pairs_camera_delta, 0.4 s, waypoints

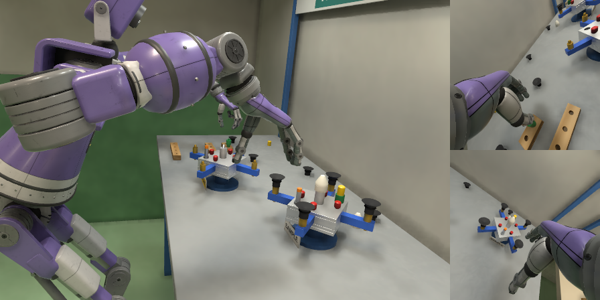R 81 15 677, -6 95 31, 97 -1 23, 96, tips 15 -12 123, 21 106 124, 4 106 125, -13 107 122. L 13 -107 1432, -6 95 30, -94 -15 30, 37, tips 14 -21 124, 24 -73 125, 7 -73 125, -10 -40 66. Base. Camera 468, 6 -95 -31

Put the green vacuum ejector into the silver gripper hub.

R: position x=+0 y=-1 z=+0 rotation rx=-0.1 ry=+0.0 rz=+0.0 thumb thumb_x=+0 thumb_y=+0 thumb_z=+0 ring ring_x=+0 ring_y=+0 ring_z=+0 | L: position x=+5 y=+48 z=+55 rotation rx=+0.9 ry=-5.2 rz=-1.4 grip=+1 thumb thumb_x=+0 thumb_y=-1 thumb_z=+0 index index_x=+0 index_y=+0 index_z=+0 ring ring_x=+0 ring_y=-1 ring_z=-1 | base forward=+0 left=+0 turn_left=+0.0
